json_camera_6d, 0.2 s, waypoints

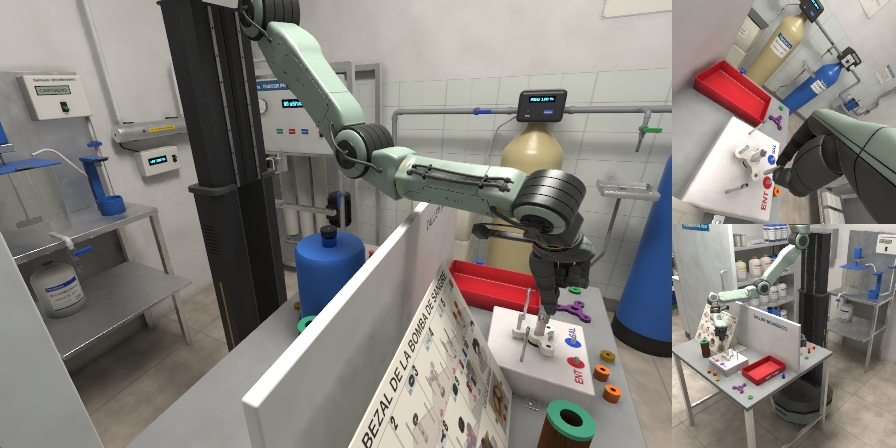R 397 143 607, 18 94 29, 68 -33 65, 0, tips 20 44 148, 22 66 150, 8 54 76, -14 52 67. Base. Camera 576, -5 -92 -38
{"arm": {"position": [0.397, 0.143, 0.607], "rotation": [-0.708, -0.082, 0.701, 0.683, -0.333, 0.651], "gripper": 0.000, "thumb": [0.020, 0.044, 0.148], "index": [0.022, 0.066, 0.150], "middle": [0.008, 0.054, 0.076], "ring": [-0.014, 0.052, 0.067]}, "base": [0.000, 0.000, 0.000]}

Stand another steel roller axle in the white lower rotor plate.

{"arm": {"position": [0.415, 0.174, 0.624], "rotation": [-0.698, -0.064, 0.714, 0.692, -0.316, 0.649], "gripper": 0.000, "thumb": [0.022, 0.055, 0.145], "index": [0.024, 0.054, 0.146], "middle": [0.008, 0.053, 0.077], "ring": [-0.014, 0.052, 0.067]}, "base": [0.000, 0.000, 0.000]}
